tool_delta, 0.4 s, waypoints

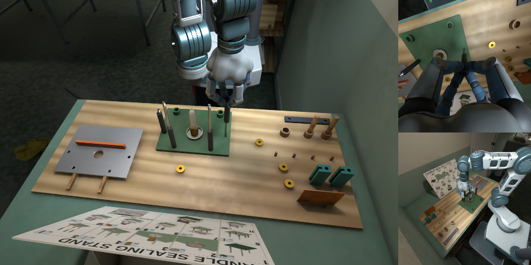R 54 454 472, 0 100 0, 38 0 -92, 12, tips 0 -16 157, 16 0 157, 0 15 157, -15 0 157. Base. Camera 1500, -4 78 62, 100 6 0

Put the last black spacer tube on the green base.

R500499561500500500488t500512494i483499490m499482490r518499490 B500500500
